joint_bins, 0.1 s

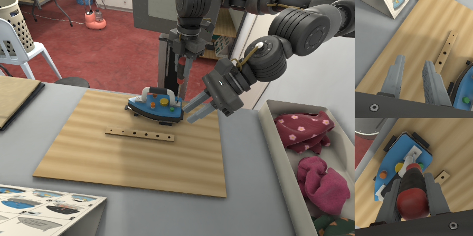R joints 133 -17 -118 102 -41 32 -116, 392 88 1021, -1 0 -100, 52 85 0, 29. L joints 104 43 -104 103 -38 10 -88, 605 141 1039, 30 -64 -71, -91 -42 0, 26. Torso joints 714. Camera 917 126 1367, -66 -3 -75, -17 98 11

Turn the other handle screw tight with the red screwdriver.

128 128 128 128 128 128 128 1 128 128 128 128 128 128 128 60 128
